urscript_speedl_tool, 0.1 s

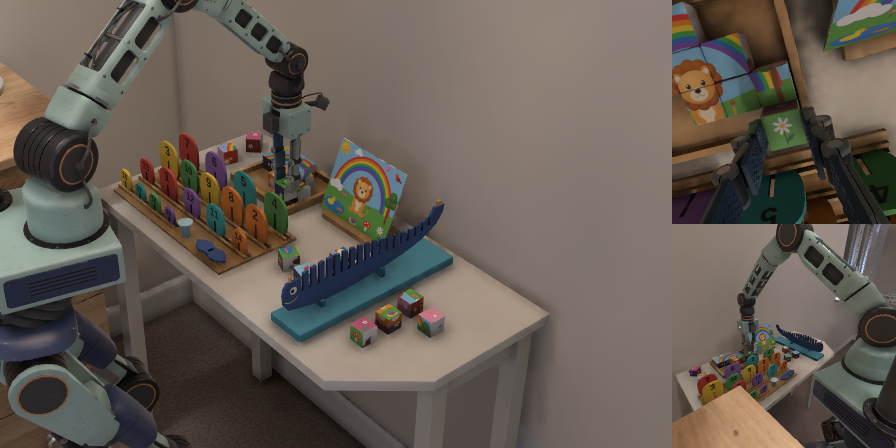R -91 1235 2038, -1 100 0, 63 1 -77, 35. Base. Camera 1312, 1 55 83, 100 -1 0

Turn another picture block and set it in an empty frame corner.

speedl(in_tool([-0.006, 0.004, 0.046, 0.00, 0.00, 0.00]), a=5)
rq_move(209)
set_base([0.000, 0.000, 0.00])
